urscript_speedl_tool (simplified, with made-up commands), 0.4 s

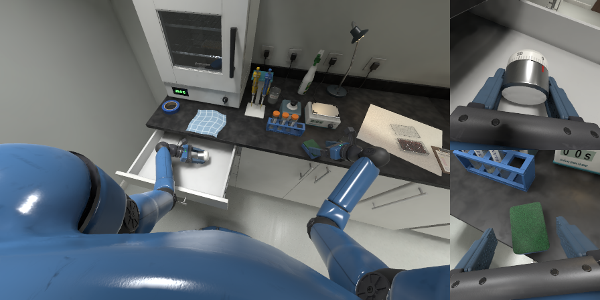R 469 606 426, -25 69 68, 94 0 35, 94. L -138 771 469, 88 47 6, 7 0 -100, 62. Camera 1574, 0 83 56, 100 0 0

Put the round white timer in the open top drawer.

right: speedl(in_tool([0.000, 0.000, 0.000, 0.00, 0.00, 0.00]), a=5)
right: rq_move(0)
left: speedl(in_tool([-0.064, 0.021, -0.064, -0.12, -0.01, 0.08]), a=5)
left: rq_move(38)
